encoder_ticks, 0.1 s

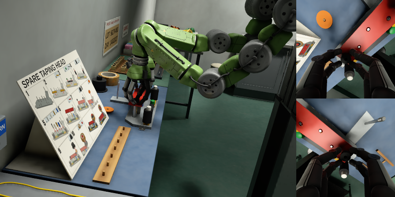R joints -11 -4 81 21 138 122 -163, 541 -111 93, 0 0 -100, 67 -74 0, 18, tips 19 -17 147, 18 17 147, -18 17 147, -18 -17 147. L joints -16 26 6 86 106 163 163, 542 66 90, 0 0 -100, -76 -65 0, 18, tips 18 17 146, 18 -17 147, -18 -17 147, -18 17 147. Torso joints 781. Base. Camera 415 1180 525, 7 -93 -35, -98 -12 13
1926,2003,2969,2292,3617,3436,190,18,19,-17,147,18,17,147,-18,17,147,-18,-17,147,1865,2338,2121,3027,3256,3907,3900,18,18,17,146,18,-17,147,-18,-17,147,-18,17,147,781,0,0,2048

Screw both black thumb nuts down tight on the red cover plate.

1927,2005,2962,2293,3620,3432,198,8,19,-11,147,18,13,147,-18,12,147,-18,-13,147,1865,2342,2111,3029,3269,3893,3908,8,18,13,146,18,-12,147,-18,-13,147,-18,13,147,781,0,0,2048
